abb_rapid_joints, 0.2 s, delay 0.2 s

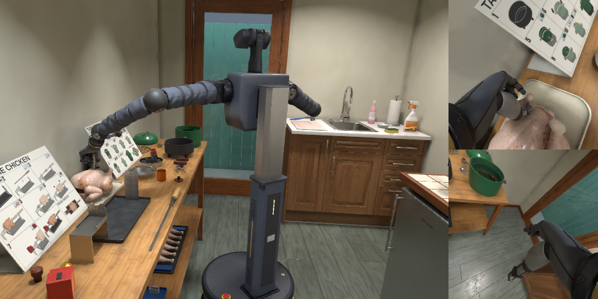R joints 20 65 -8 120 61 -78 21, 491 -350 259, 0 0 -100, 99 17 0, 96, tips 15 -12 123, 21 106 124, 4 106 125, -13 107 122, -28 104 102. L joints 94 112 -125 74 123 -27 -39, 265 745 101, 0 0 -100, -94 -34 0, 16, tips 15 -25 124, 16 -68 125, 6 -44 75, -10 -40 66, -21 -39 60. Torso joints 817. Base. Camera -1261 950 613, 82 -50 -27, -51 -86 4
T_ROB_R: MoveAbsJ [19.8,64.8,-8.1,119.5,61.0,-78.1,21.4], vmax, fine, tool0;
T_ROB_R: g_MoveTo 96.0;
T_ROB_R: Set_thumb [15.0,-12.1,123.1];
T_ROB_R: Set_index [21.1,105.7,124.2];
T_ROB_R: Set_middle [4.0,106.3,125.3];
T_ROB_R: Set_ring [-12.5,106.7,121.6];
T_ROB_R: Set_little [-28.2,104.4,102.2];
T_ROB_L: MoveAbsJ [94.0,111.8,-124.5,74.4,123.5,-26.8,-39.3], vmax, fine, tool0;
T_ROB_L: g_MoveTo 15.5;
T_ROB_L: Set_thumb [15.0,-25.2,124.5];
T_ROB_L: Set_index [15.5,-67.8,125.3];
T_ROB_L: Set_middle [6.2,-43.6,74.5];
T_ROB_L: Set_ring [-9.9,-40.2,66.2];
T_ROB_L: Set_little [-21.4,-39.1,59.8];
Set_torso [817.1];
Set_base [0.0,0.0,0.0];

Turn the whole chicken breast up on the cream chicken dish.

T_ROB_R: MoveAbsJ [19.7,64.8,-8.1,119.6,61.0,-78.1,21.4], vmax, fine, tool0;
T_ROB_R: Set_thumb [14.9,-12.0,123.1];
T_ROB_R: Set_ring [-12.6,106.7,121.6];
T_ROB_L: MoveAbsJ [95.7,112.6,-124.9,73.9,124.3,-29.1,-42.6], vmax, fine, tool0;
T_ROB_L: g_MoveTo 5.6;
T_ROB_L: Set_thumb [15.2,-32.3,124.5];
T_ROB_L: Set_index [15.6,-60.4,125.4];
T_ROB_L: Set_middle [5.8,-43.7,74.2];
T_ROB_L: Set_little [-21.2,-39.1,59.9];
